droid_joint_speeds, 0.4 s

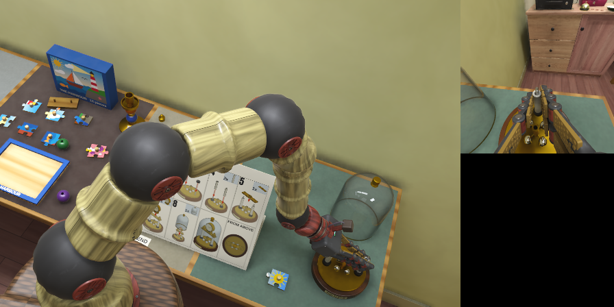R joints 50 39 51 77 -128 45 -13, 348 -610 96, -4 -81 -58, -100 5 0, 13. Torso joints 388. Base. Camera -265 -241 1245, 61 3 -79, 15 -98 9

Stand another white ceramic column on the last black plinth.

[0.00, 0.01, 0.00, -0.01, 0.00, 0.00, -0.01, 0.79, 0.000, 0.000, 0.000, 0.000]
